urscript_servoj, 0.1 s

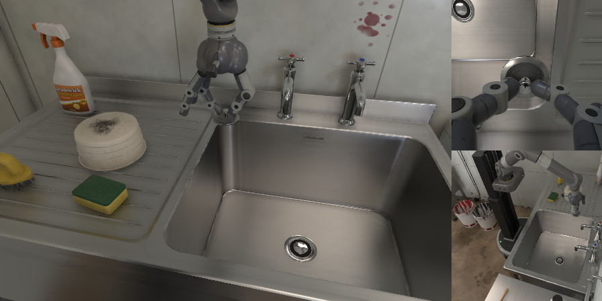R joints 28 47 22 78 -36 64 -107, 711 -162 391, 7 0 -100, 5 100 0, 13, tips 0 -21 174, 30 97 176, 0 15 176, -30 97 176. Torso joints 832. Camera 66 -318 734, 79 19 -58, 22 -97 -1
servoj([0.4958, 0.8163, 0.3927, 1.3665, -0.6360, 1.1156, -1.8608])
rq_move(233)
set_thumb([0.000, -0.021, 0.174])
set_index([0.030, 0.097, 0.176])
set_middle([0.000, 0.015, 0.176])
set_ring([-0.030, 0.097, 0.176])
set_torso([0.832])

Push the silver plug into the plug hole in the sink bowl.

servoj([0.5739, 0.8302, 0.3907, 1.3760, -0.6276, 1.0897, -1.9369])
rq_move(255)
set_thumb([0.000, 0.002, 0.165])
set_middle([0.000, -0.019, 0.157])
